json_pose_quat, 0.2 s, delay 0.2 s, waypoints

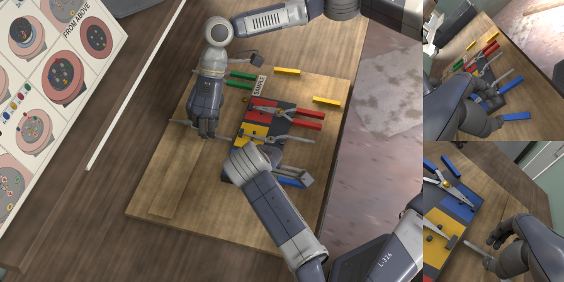R 600 -23 53, 0 0 -100, 0 100 0, 19, tips 15 30 125, 23 64 126, 6 64 125, -10 40 66, -21 39 59. L 420 134 102, 0 0 -100, -1 100 0, 18, tips 15 -30 125, 23 -63 125, 7 -63 126, -10 -40 66, -21 -39 59. Base. Camera 267 815 1094, 24 -59 -77, -95 -32 -5
{"right": {"position": [0.600, -0.023, 0.053], "rotation": [0.001, 0.001, 1.000, -0.002], "gripper": 0.019, "thumb": [0.015, 0.030, 0.125], "index": [0.023, 0.064, 0.126], "middle": [0.006, 0.064, 0.125], "ring": [-0.010, 0.040, 0.066], "little": [-0.021, 0.039, 0.059]}, "left": {"position": [0.420, 0.134, 0.102], "rotation": [0.001, 0.003, -1.000, 0.000], "gripper": 0.018, "thumb": [0.015, -0.030, 0.125], "index": [0.023, -0.063, 0.125], "middle": [0.007, -0.063, 0.126], "ring": [-0.010, -0.040, 0.066], "little": [-0.021, -0.039, 0.059]}, "base": [0.000, 0.000, 0.000]}

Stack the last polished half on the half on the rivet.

{"right": {"position": [0.600, -0.023, 0.049], "rotation": [0.002, 0.004, 1.000, -0.001], "middle": [0.006, 0.064, 0.126]}, "left": {"position": [0.419, 0.132, 0.100], "rotation": [-0.003, 0.003, -1.000, 0.001], "index": [0.023, -0.064, 0.125]}}
